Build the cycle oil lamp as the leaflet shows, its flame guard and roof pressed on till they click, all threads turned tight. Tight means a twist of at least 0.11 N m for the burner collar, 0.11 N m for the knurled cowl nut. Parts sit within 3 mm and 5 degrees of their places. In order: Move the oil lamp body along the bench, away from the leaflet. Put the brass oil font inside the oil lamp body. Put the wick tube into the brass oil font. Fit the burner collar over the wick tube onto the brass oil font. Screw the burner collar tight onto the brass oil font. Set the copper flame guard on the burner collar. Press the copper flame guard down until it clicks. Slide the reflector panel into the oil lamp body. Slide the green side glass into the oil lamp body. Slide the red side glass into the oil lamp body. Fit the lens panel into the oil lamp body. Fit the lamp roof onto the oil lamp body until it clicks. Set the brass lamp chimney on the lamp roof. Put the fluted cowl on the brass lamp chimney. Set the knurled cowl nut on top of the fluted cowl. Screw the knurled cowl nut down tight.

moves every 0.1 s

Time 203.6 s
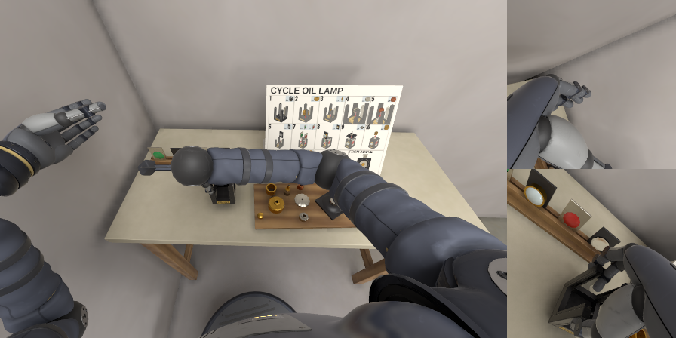C551 R469616332502600500500500600053t516515624i524595625m505571624r490543556l478542551e545588321 L423552331563498578572463441096t515512623i521394624m504394625r487393622l472396602e406619248

R501512500t504536489i495463496m502501500e505494504
R501507501e504495503
R500503500e502497502
R500501499t503528493i497472499m501501500
Rt501510499i499491501
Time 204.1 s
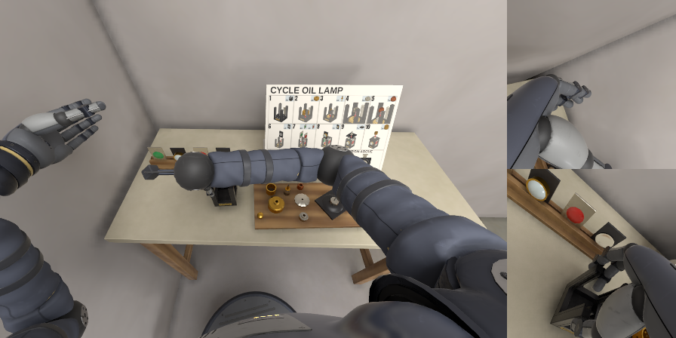C551 R469619332502600500500500600053t516515624i524596625m505571624r490543556l478542551e547585323 L423552331563498578572463441096t515512623i521394624m504394625r487393622l472396602e406619249

R500500500t500499500i500501500m500501500
Rt500498500i500502500m500502500
Rt500497500i499503500m500504500
Rt501496500i500503500m500505500
Rt500487500i500509500m500520501r500498504l501499504
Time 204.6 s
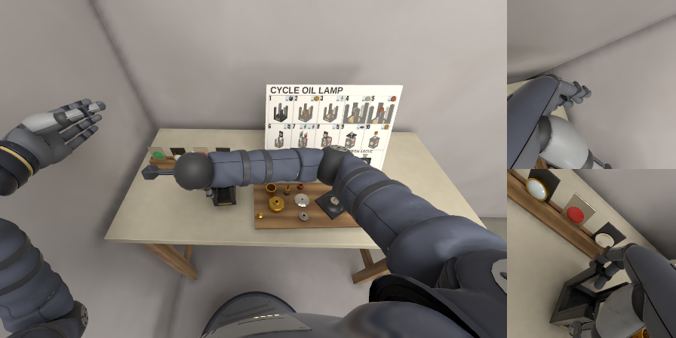C551 R469619332502600500500500600064t516510624i524601624m505577624r490543556l478542551e546585323 L423552331563498578572463441096t515512623i521394624m504394625r487393622l472396602e406619248

Rt500481500i500507500m501531500r500499503l500499503
Rt499483499m501523500r500498506l501498506
Ri500500501m501509500r500500504l500500503
Rt500497500r500500504l500500503
Rr500500502l500500502
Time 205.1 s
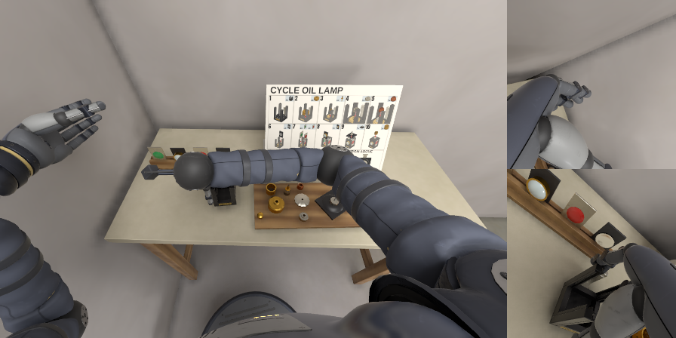C551 R469619332502600500500500600096t515491624i524606624m506603625r490541563l478540557e546585323 L423552331563498578572463441096t515512623i521394624m504394625r487393622l472396602e406619248

Ri500499500r500500502
Rt500501500
Rr500500501l501500501
Ri500503499r500499501
Ri500505498
Rl500499501
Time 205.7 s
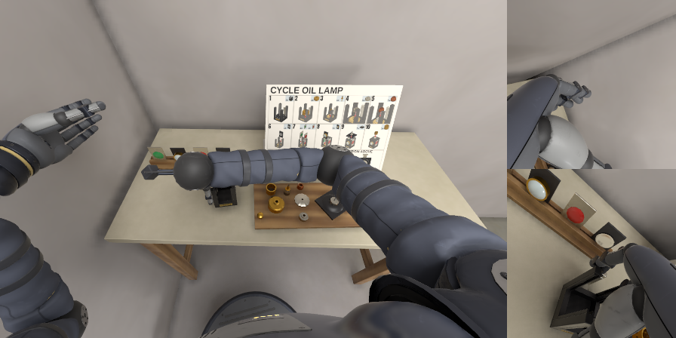C551 R469619332502600500500500600096t515492624i523603625m506602625r490540566l479540559e546585323 L423552331563498578572463441096t515512623i521394624m504394625r487393622l472396602e406619248

R500497500i500502499e501497500 L500496500e500496500
R500490500i501500500e501490500 L500490500e500490500
R500483500i501500500e501483500 L500484499e500484499
R500478500i500501500e501480500 L500478499e499479501
R500474499e500478501 L501474500e498476505
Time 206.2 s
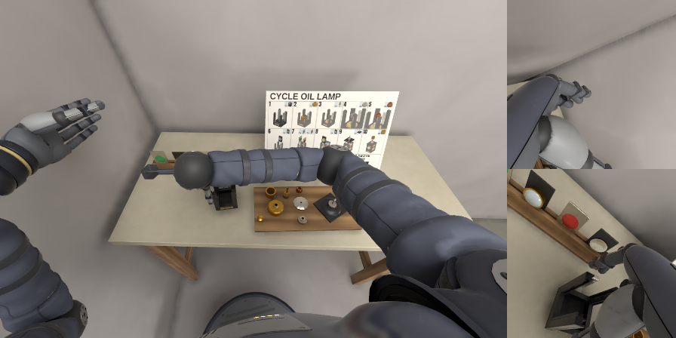C551 R469618332502600500500500600095t515492624i524601626m506602625r490540566l478539560e546585323 L423551330563498578572463441096t515512623i521394624m504394625r487393622l472396602e405618249

R500475499e500478501 L501475500e498476505
R500478500e501479500 L500479500e499479501
R500480501e501480500 L500480500e500480499
R500481500e501480500 L500480500e501480499
R500479500e501479500 L500479500e500479500
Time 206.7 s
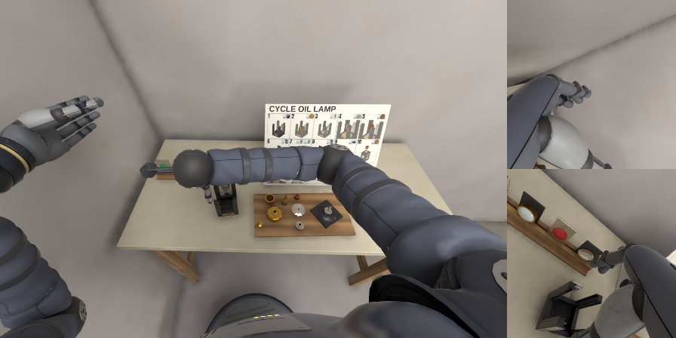C551 R469617332502600500500500600096t515492624i523602625m506602625r490540566l478539560e546585323 L423550331563498578572463441096t515512623i521394624m504394625r487393622l472396602e405618250

R500480500e501480500 L500480500e500480499
R500480500e501480500 L500480500e500480499
R500480500e501480500 L500479499e500480500
R500480500e501480500 L500480499e501480499
R500482500e501480500 L500482500e502481497
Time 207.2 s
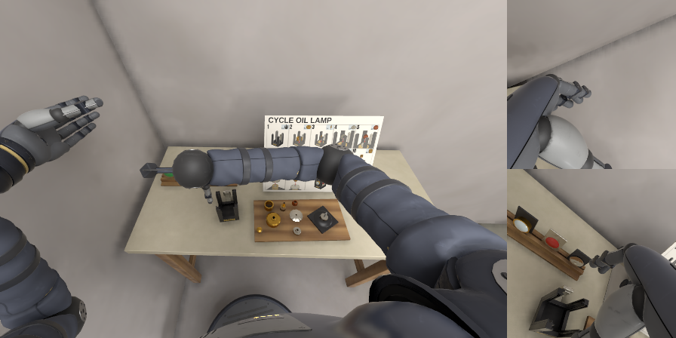C551 R469617332502600500500500600096t515492624i523602625m506602625r490540566l478539560e546585323 L423550330563498578572463441096t515512623i521394624m504394625r487393622l472396602e405618250

R501486500e502482499 L500486500e503484494
R501491500e502489499 L500492500e503490495
Re501496500
hold
hold
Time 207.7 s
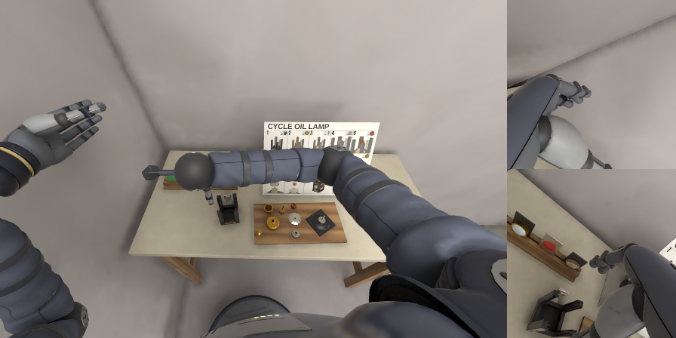C551 R470619332502600500500500600096t515492624i523602625m506602625r490540566l478539560e547586323 L423552331563498578572463441096t515512623i521394624m504394625r487393622l472396602e406619248

hold
hold
Rm500499500 L501499499
Rt500499500i498501500m499488500
Rt500498500i495502499m498458486
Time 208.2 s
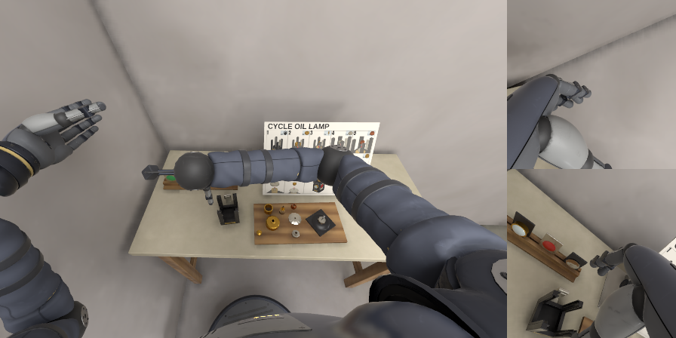C551 R469619332502600500500500600092t515491624i522603625m506593625r490540566l478539560e547585323 L423552330563498578572463441096t515512623i521394624m504394625r487393622l472396602e406619248

Rt500497500i493502499m499449466
Rt500497499i494503498m501462455
Rm501484469
Rt500499500
Rm501498493
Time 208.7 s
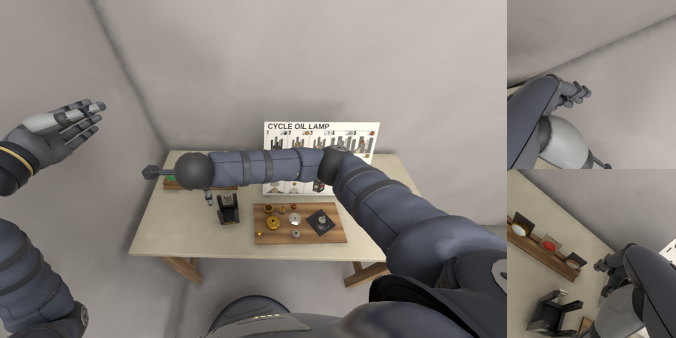C551 R469619332502600500500500600070t515487623i515601625m506544578r490540566l478539560e547585323 L423552330563498578572463441096t515512623i521394624m504394625r487393622l472396602e406619248

hold
Rm500500497
R500501499499498500500t500507501i500493500
R501502497497495500500t500511501i500489500e505496502
R503505494494491498500t500514501i500489500e509490505
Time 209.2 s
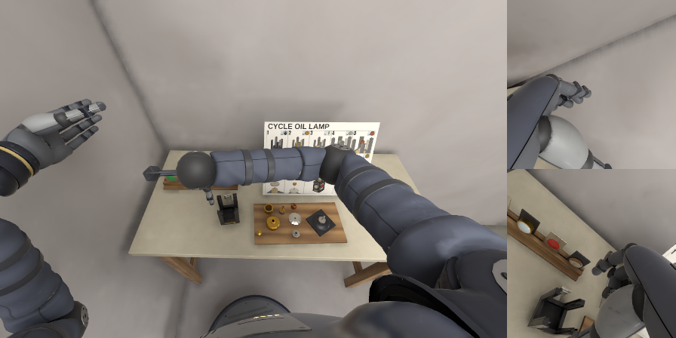C551 R470620331503600497495503600056t515497624i515592625m506544574r490540566l478539560e548585323 L423552330563498578572463441096t515512623i521394624m504394625r487393622l472396602e406619248

R505508490490484496500t500513500i500489500e513488506
R508512487485478495500t500513500i500488500
R509514484483472495500t500513500i500489500
R511515483483468496500t500511500i500495500
R512514485484467499500t500503500i500496500
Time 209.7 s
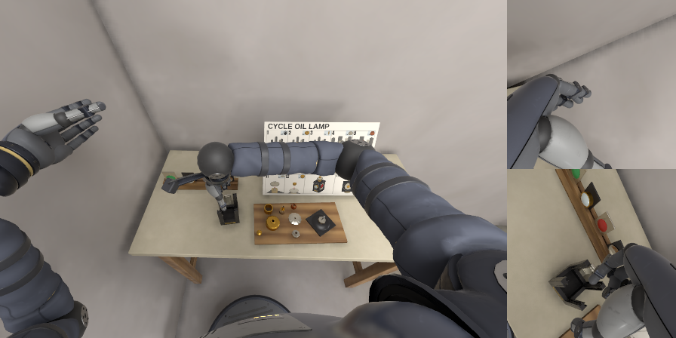C551 R475627322519595475450532580030t515516624i515578626m506544574r490540566l478539560e557583324 L423552330563498578572463441096t515512623i521394624m504394625r487393622l472396602e406619248

R514514487485466503500t500502500e528510493
R516514489487465506500i500497500
R518514492491465510500t500512498i501487498m500500498r500500499l501501498
R520515494494466513500t500503500i500497500m501500500r500500501l501500500
R523516495496467516500t500499500i500503500m500500501r500500501
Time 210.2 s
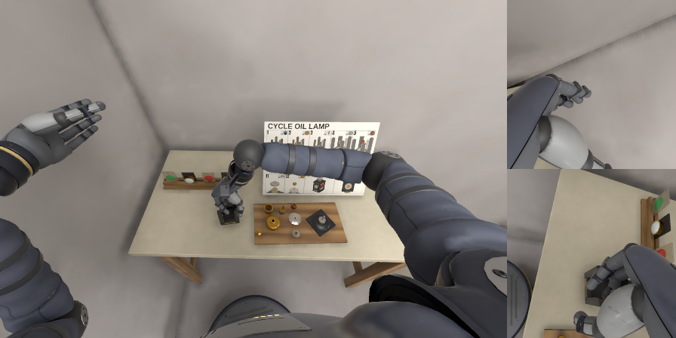C551 R485634317522593472408530525020t515522624i516570625m507544573r490540566l479539559e574587319 L423552330563498578572463441096t515512623i521394624m504394625r487393622l472396602e406619248

R525516498500468519500i499507501l500500501
R527518500504469522500
R529519502508471523500
R531519503512475523500
R533518504516478523500
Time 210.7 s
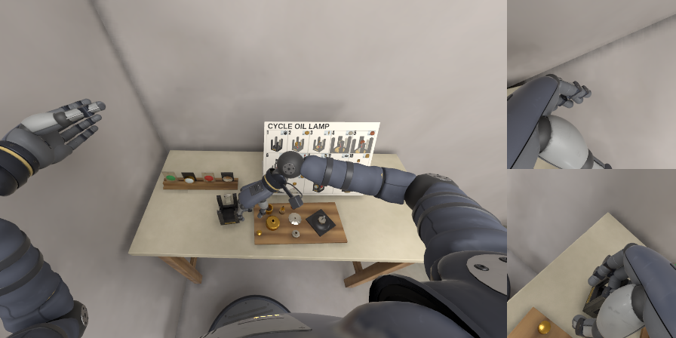C551 R499645318492599490404490474026t515519624i515576626m506544574r490540566l479539560e597591306 L423552330563498578572463441096t515512623i521394624m504394625r487393622l472396602e406619248

R535518505520481523500
R538517506523484521500
R539515506524487518500e532502457
R536512505523490515500e525504459
R529511503519492512500
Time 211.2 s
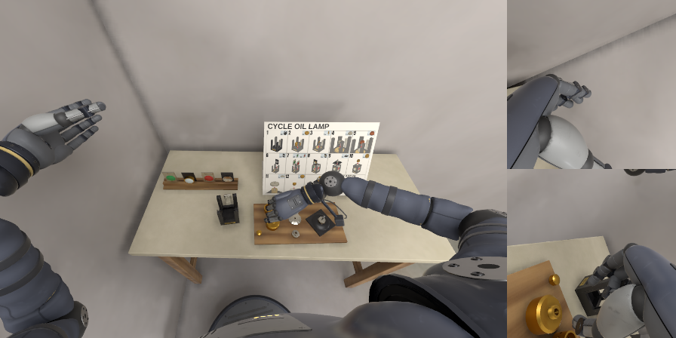C551 R518652323457587524421476444026t515519624i515576626m506544574r490540566l479539560e615591285 L423552330563498578572463441096t515512623i521394624m504394625r487393622l472396602e406619248

R517512503512495507500
R506511502506498503500
R501507501
hold
hold
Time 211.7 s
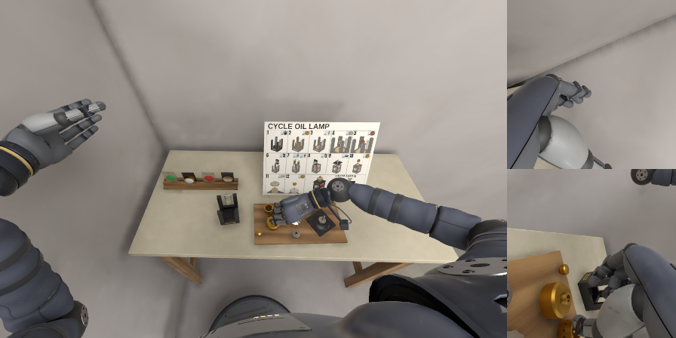C551 R521656324452583529423477440026t515519624i515576626m506544574r490540566l479539560e617592279 L423552330563498578572463441096t515512623i521394624m504394625r487393622l472396602e406619248

hold
hold
R498506501
R497512502501499500500
R496516502
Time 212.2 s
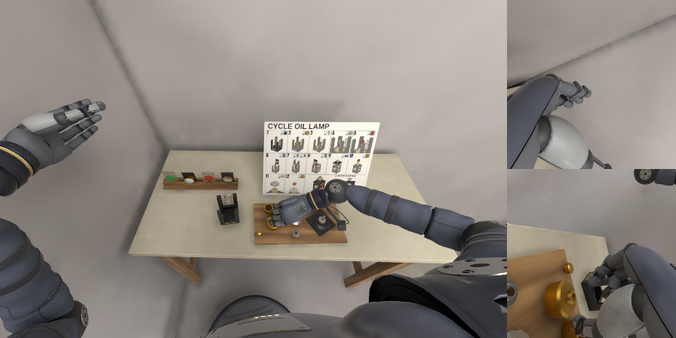C551 R520659324452582530424477439026t515519624i515576626m506544574r490540566l479539560e616594280 L423552330563498578572463441096t515512623i521394624m504394625r487393622l472396602e406619248

R497518503
R498516502
R499512500
R500507500
hold
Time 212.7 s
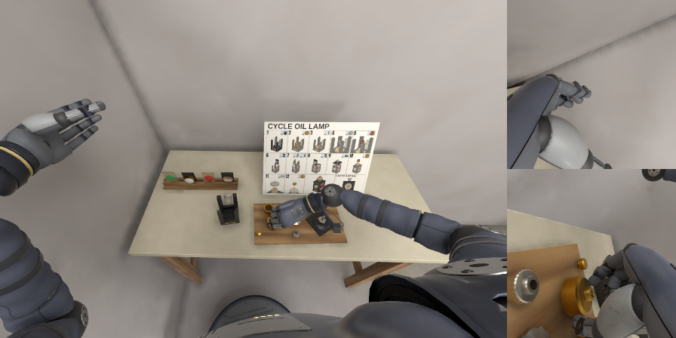C551 R519665325452582530424477439026t515519624i515576626m506544574r490540566l479539560e612599280 L423552330563498578572463441096t515512623i521394624m504394625r487393622l472396602e406619249

hold
Rt500504500i500494499
Rt500505500
Rt500505500i500494500
Rt500502500i501497500
Rt500507499i501493499m500500498r500500498l500500498
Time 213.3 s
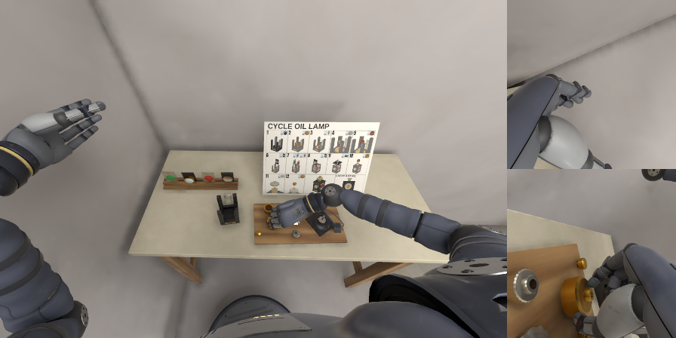C551 R519665325452582530424477439021t515522624i515573626m506544574r490540566l479539560e612599280 L423552330563498578572463441096t515512623i521394624m504394625r487393622l472396602e406619249

Rt500509498i501490498m500500497r500500497
R500499499t501511498i502488498m500500497r500500497l501500497
R500494499t501512498i502488498m500500497r500500497
R499487500m500500497r500500497l501501497
R496475501t500507499i500494499m500500497r500500497
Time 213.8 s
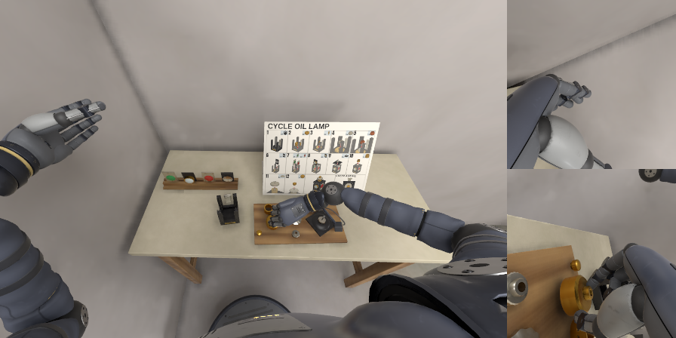C551 R519661325452582530424478439017t515524624i516569625m506544569r490540561l479540555e614597280 L423552330563498578572463441096t515512623i521394624m504394625r487393622l472396602e406619248

R493465502500501500500t500505499i500495499m500500497r500500497l500500498e508483507
R490456503t500507499i500493499m500500497r500501497l500500498e508480510
R488451502500501500500t501509498i501492498m500500497l500500498
R486449503t501510498i501490498m500500497r500501498l500501498
R484449504500501500500t501512497i502489497m500501498
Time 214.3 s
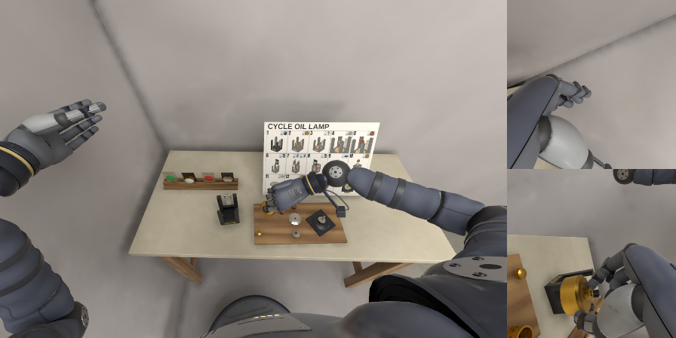C551 R513636327453582531423478440017t515524624i515569625m506544564r490541558l479540552e617588285 L423552330563498578572463441096t515512623i521394624m504394625r487393622l472396602e406619248

R477455505500502500500t501513497i502488497m500501498r500501498l500501499
R468463507500502501500t501514497i502487497m500501499l500501499
R457479509500503501500r499501499
R451496511500504500500r499502499e464517529
R453513511500503500500e463519524
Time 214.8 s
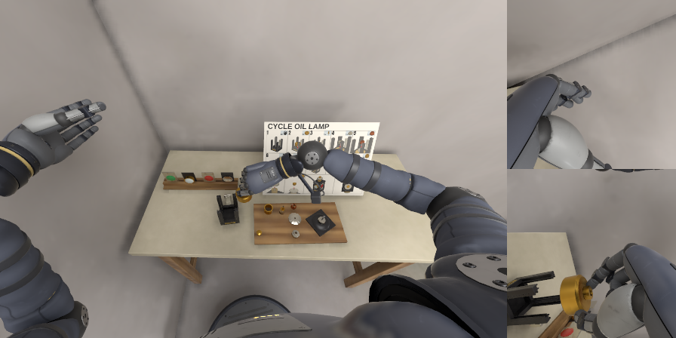C551 R492624331454583533420478444017t515525624i516569625m506545563r490543556l478542551e605591298 L423552330563498578572463441096t515512623i521394624m504394625r487393622l472396602e406619248

R459525510500503501500
R469532507500503501500
R479533504
R489528502500501500500
R496519501
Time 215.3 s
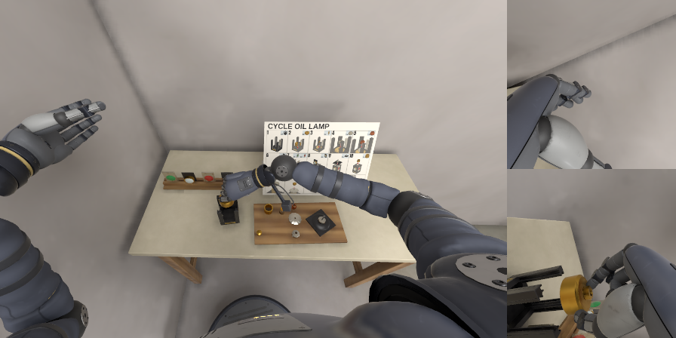C551 R478639335455582535418478447017t515525624i516569625m506545563r490543556l478542551e591601301 L423552330563498578572463441096t515512623i521394624m504394625r487393622l472396602e406619248

R499509500
Rt501509498i501491498
Rt501505499i500495499
Rm500500501r500499501
R501500500l501500501
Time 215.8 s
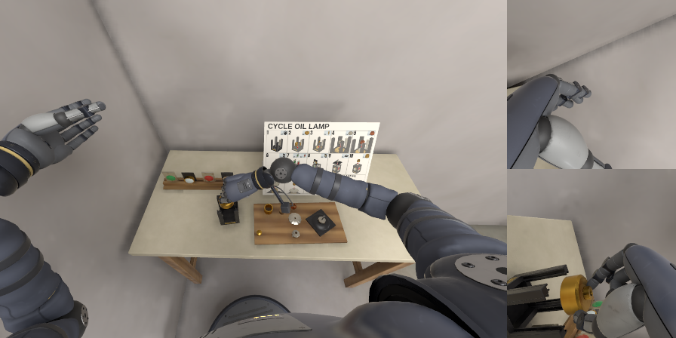C551 R478641335455582535418478447018t516524624i515569625m506545563r490543556l478542551e590602301 L423552330563498578572463441096t515512623i521394624m504394625r487393622l472396602e406619248

R501504500500501501500m500500502r500499502
R501510501500501503500
R501517501500501503500
R501522500500501502500t500507499i501493499
R501525500t500509498i501492498m500500499r500501499
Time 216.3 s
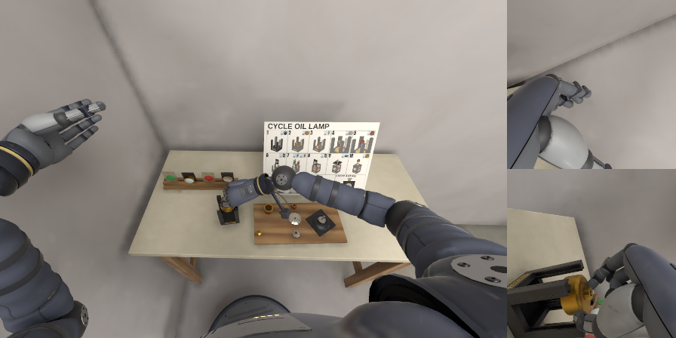C551 R479649335453581535418474449018t516524624i515569625m506545565r490542558l479542552e590606298 L423552330563498578572463441096t515512623i521394624m504394625r487393622l472396602e406619248

R501526500t500510498i501490498l500500499
R500524500t500512497i501489497m500500498
R500521500t500507499i501494499r500500499
R500515499t500505499i501495499m501500500
R500509500m500500501r500500501l500500501
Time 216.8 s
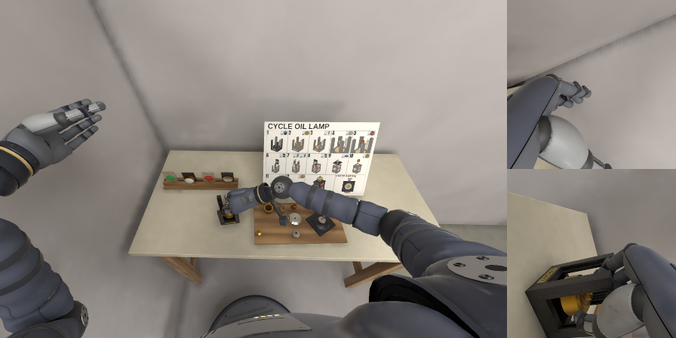C551 R479660335453581535418474449018t516524624i515569625m507545563r490543556l478542551e587610294 L423552330563498578572463441096t515512623i521394624m504394625r487393622l472396602e406619248

R500503500m500500502
Rt500506499
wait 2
R500503500
R499506501500499500500
R499507501
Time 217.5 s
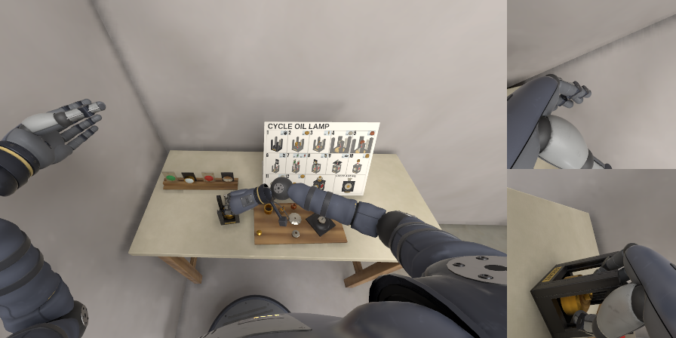C551 R478662335452581535418474448018t516524624i515569625m506545565r490543558l478542552e586611294 L423552330563498578572463441096t515512623i521394624m504394625r487393622l472396602e406619248

R500508500
R501508500t500508499i501494499
R500506500t500509498i501492498m500500499r500500499
R500504500t501510498i501491498l501500499
Rt502511497i501488497m500500498
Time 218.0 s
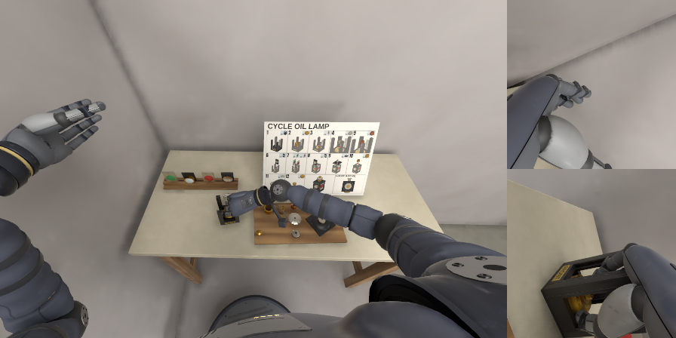C551 R478665335452580535419474448017t513526624i515570625m506545564r490543557l478542552e584613293 L423552330563498578572463441096t515512623i521394624m504394625r487393622l472396602e406619249

Rt504511498i502486497r500500499
Rt504512497 L500500501
hold
Ri501486496
Rr500501499
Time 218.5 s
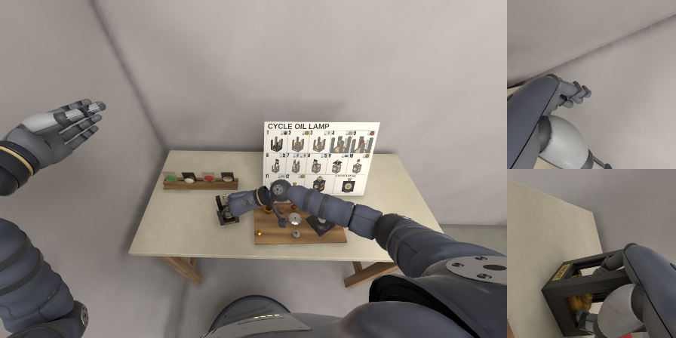C551 R478665335452580535419474448016t513526624i516570625m506545563r490543556l479542551e585613293 L423552331563498578572463441096t515512623i521394624m504394625r487393622l472396602e406619249

hold
hold
hold
Rt505511498
R500500500
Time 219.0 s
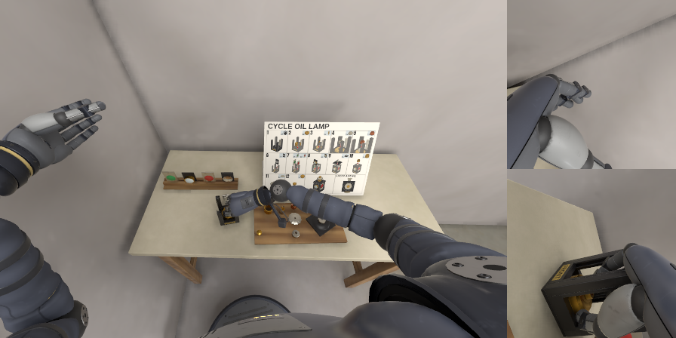C551 R478665335452580535419474448016t514526624i515570625m506545563r490543556l479542551e585613293 L423552331563498578572463441096t515512623i521394624m504394625r487393622l472396602e406619249

hold
hold
hold
Rt503508498i501491498
Rt500502500i500498500
R501500500t500499500i500501500
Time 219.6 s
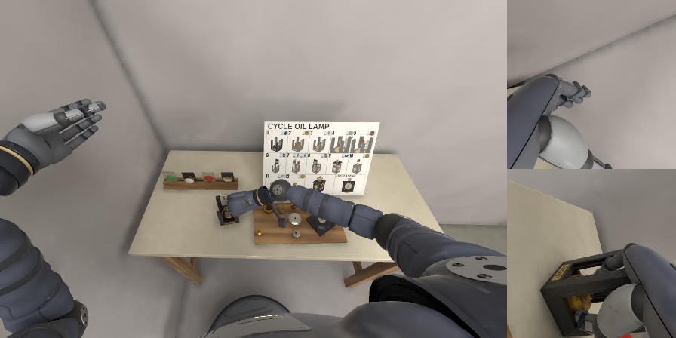C551 R478665335452581535419474448017t514525624i515570625m506545563r490543556l479542551e585612293 L423552330563498578572463441096t515512623i521394624m504394625r487393622l472396602e406619249

R501495500t500498500i500501500
R501488501
R500476500
R500468500i500499500
R500465500t500498500m500499504r500499502l500499502
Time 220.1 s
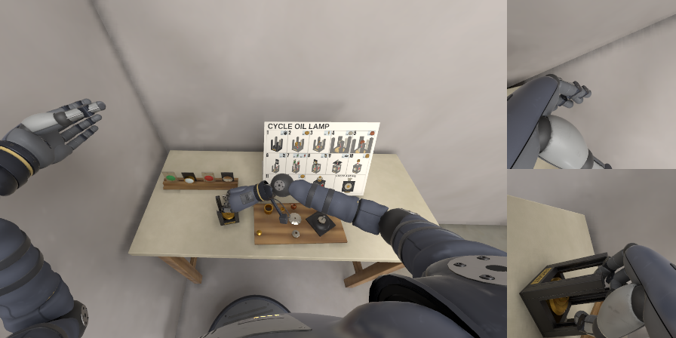C551 R479656335452581535418474448019t515524624i515571625m506545563r490543556l479542551e588609295 L423552330563498578572463441096t515512623i521394624m504394625r487393622l472396602e406619249

R502465500t500504500i500496500m500499511r500497510l500497508
R507466500500498499500i500496500
R516469500501496498500i500496500
R530474500503493497500t500503500i500496500
R542482500504490496500t500499500i500499500
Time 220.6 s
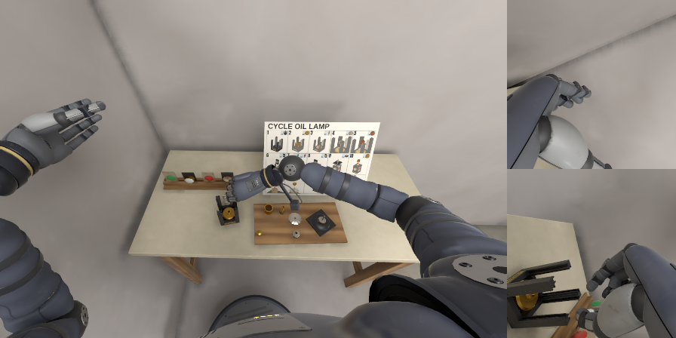C551 R486638335453581534421478443012t515528624i515566625m507544574r490540566l478539559e596600298 L423552330563498578572463441096t515512623i521394624m504394625r487393622l472396602e406619248

R548491500505489495500t501504499i501495499r500500499e530477493
R549499500505489495500t500502500i500498500r500500501e529479490
R549504500505489496500t501503499i501496499r499500500e526482488
R548510499505489496500t500498501i500501501r500500501
R546518500505489495500t500501500i500499500
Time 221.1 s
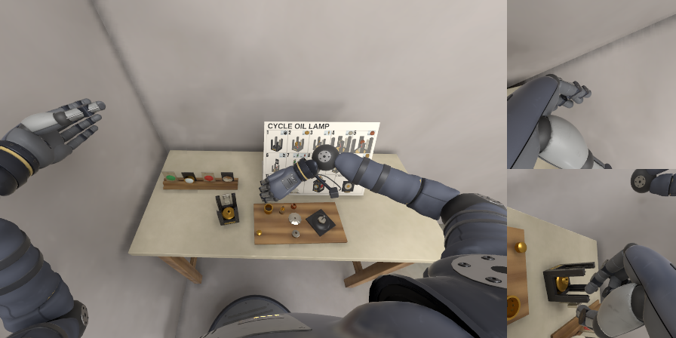C551 R513638335453582533433491426008t515530624i516562625m507544574r490540566l478539559e612589292 L423552330563498578572463441096t515512623i521394624m504394625r487393622l472396602e406619249

R541524500505490496500t500506499i500494498m500500498r500500498l501501499
R534528500504492497500t500500501i500499500m500500501r500500499l501500500
R526526500503494497500t500503499i500497499m499500500
R514520500t500497501i500504501m500500501
R505514500501499499500r500500501l500500501
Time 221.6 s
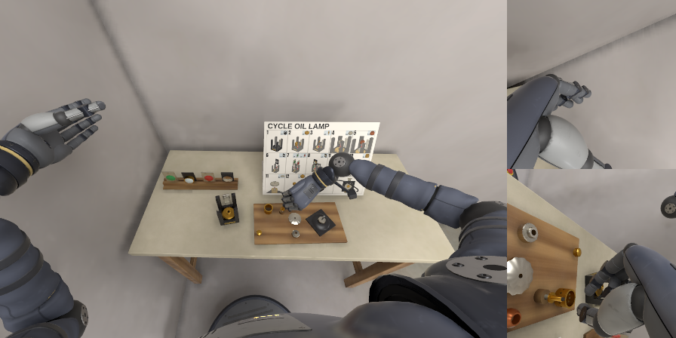C551 R530651335452582532444499417004t515533624i516560624m506544574r490540565l479539559e615589287 L423552330563498578572463441096t515512623i521394624m504394625r487393622l472396602e406619249

R500507501i499503501
hold
hold
hold
R498506501
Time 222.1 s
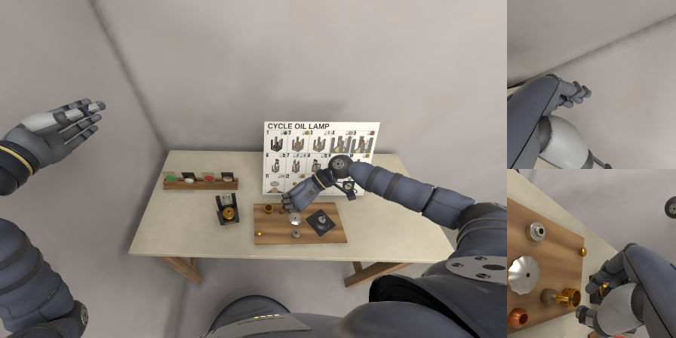C551 R530653336453582532444500417008t515530624i515563625m507544574r490540566l479539560e615590287 L423552330563498578572463441096t515512623i521394624m504394625r487393622l472396602e406619249

R496512502
R496516502
R497517501499500500500
R499515500
R499512500
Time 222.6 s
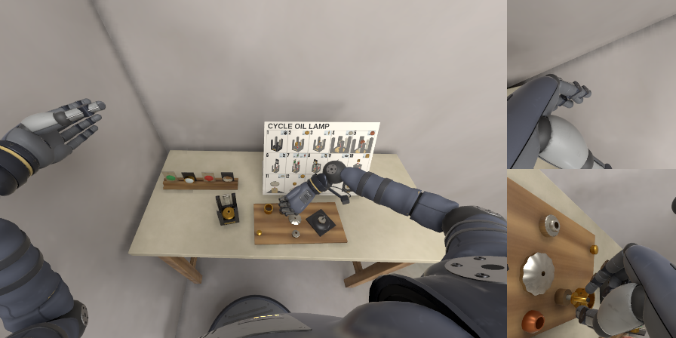C551 R528661336452582532444499417008t515530624i515563625m507544574r490540566l479539560e611594288 L423552330563498578572463441096t515512623i521394624m504394625r487393622l472396602e406619249

R500507500
hold
hold
Rt500505500i501496500
Rt500506500
Rt500506500i501495500
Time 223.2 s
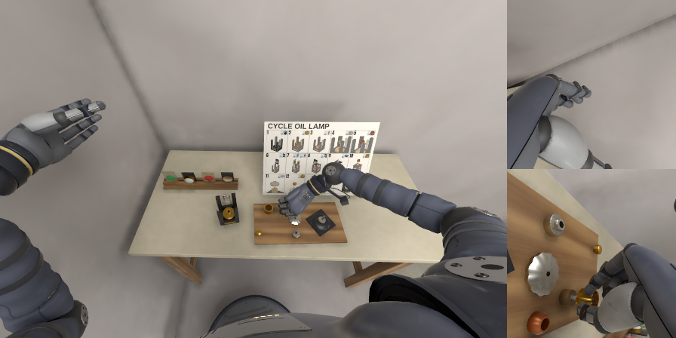C551 R528663336453582532444500417002t515535625i516560625m507544574r490540566l479539560e610595288 L423552330563498578572463441096t515512623i521394624m504394625r487393622l472396602e406619249

Rt500505500i500495500
Rt500505500i500495500
Rt499505500i500495500
Rt500504498i501496498l500500499
Rt501508497i501492497m500500497r500500497l500500498
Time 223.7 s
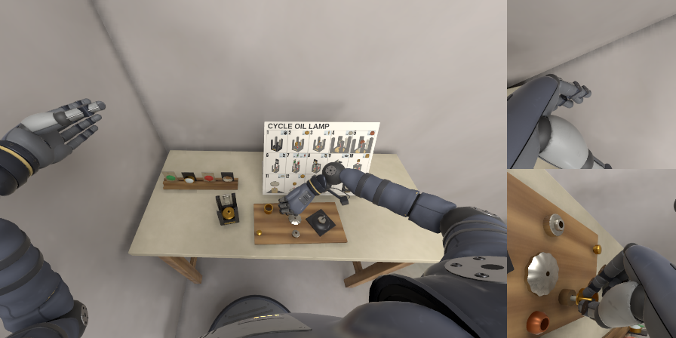C551 R528663336453582532444500417000t515538625i516556626m507544574r490540566l479539559e611595288 L423552330563498578572463441096t515512623i521394624m504394625r487393622l472396602e406619249

Rt502509496i502492496l501500497
Rt501509497i501491497m500500497r500500497
R500499500m500500497r500500497l501501497
R500496500m500500497r500500497
R500493500m500500497r500500497l500500498
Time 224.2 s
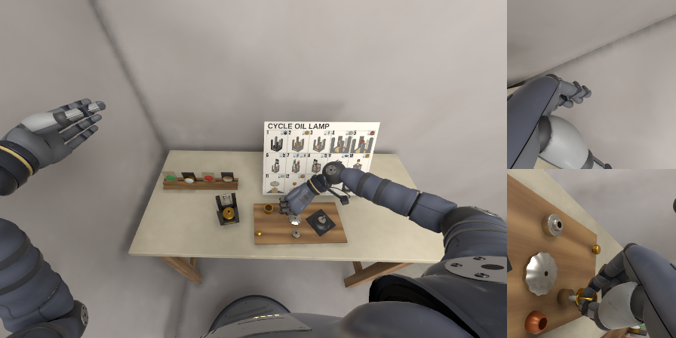C551 R528661336453582532444500417000t515539624i516556625m507544568r490540561l479540555e611595288 L423552330563498578572463441096t515512623i521394624m504394625r487393622l472396602e406619249

R500491500m500500497r500500497l500500498e504493502
R500490500
R498486500m500500497r500501497l500501498
R493481500
R480479499500499500500
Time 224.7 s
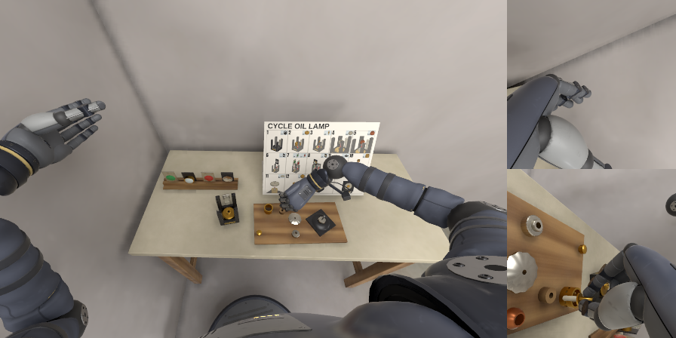C551 R526654336453582532444500417000t515539624i516556625m507544564r490541557l479540552e612591289 L423551330563498578572463441096t515512623i521394624m504394625r487393622l472396602e406619249

R467479498500498500500m500501498r499501499l500501499
R457478498500497500500
R454478499500497500500
R453479498500497501500r500502499e474505522
R452480498500497501500
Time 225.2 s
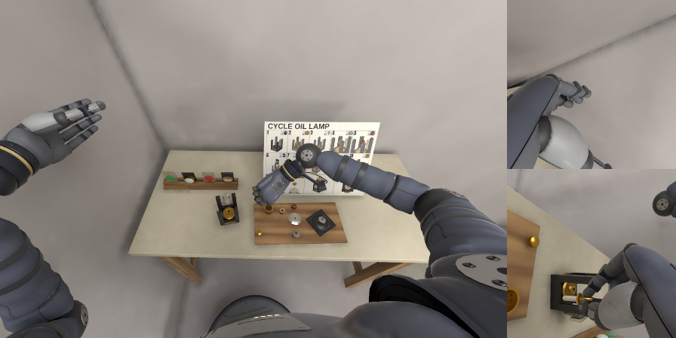C551 R502642335451582529449500414000t515539624i516556625m507545563r490543556l478541551e602595299 L423552330563498578572463441096t515512623i521394624m504394625r487393622l472396602e406619249

R452482498500497500500
R452485497500498500500
R454489498500498500500
R461493498500498500500
R476501499
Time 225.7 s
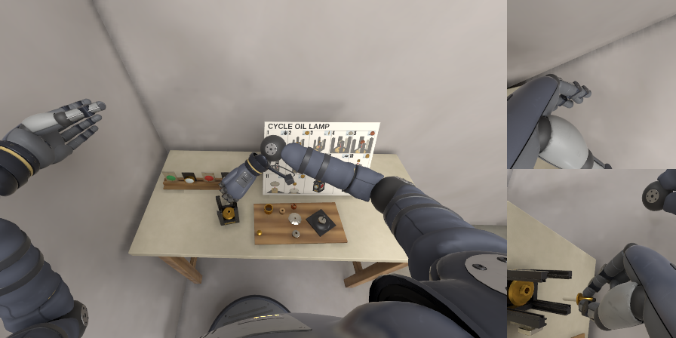C551 R478636334450582527453500412000t515539624i516556625m507545563r490543556l478541551e582598309 L423552330563498578572463441096t515512623i521394624m504394625r487393622l472396602e406619248

R490507499
R498506499500499501500
hold
hold
hold
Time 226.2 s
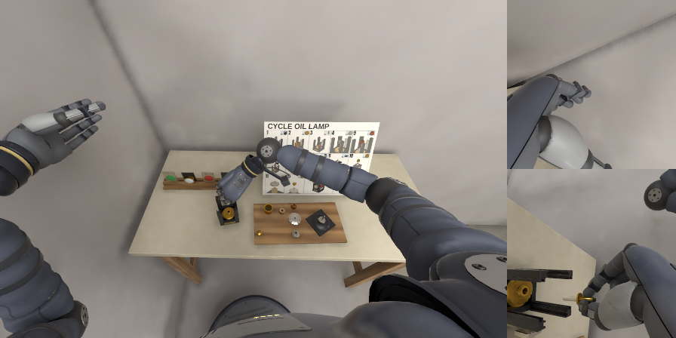C551 R476638334449582526453499412000t515539624i516556625m507545563r490543556l478541551e579599310 L423552330563498578572463441096t515512623i521394624m504394625r487393622l472396602e406619248

R501505500498500502500
R503512500497500503500
R503520500497500503500
R502526500498500502500
R501529500
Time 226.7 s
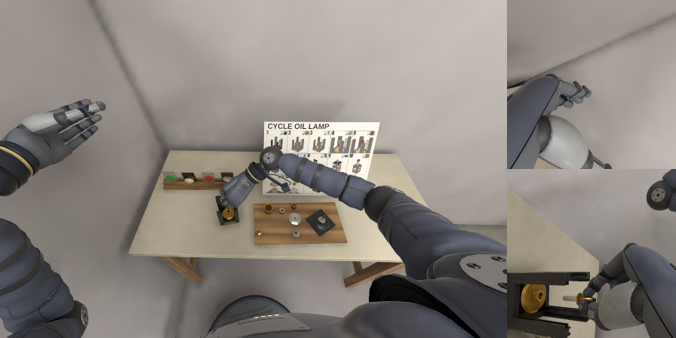C551 R477648334446581523453493412000t515539624i516556625m507545563r490543556l478541551e579603306 L423552330563498578572463441096t515512623i521394624m504394625r487393622l472396602e406619248

R500527500e495506496
R500520500
R500512500500500500500
R500506499t502509497
hold
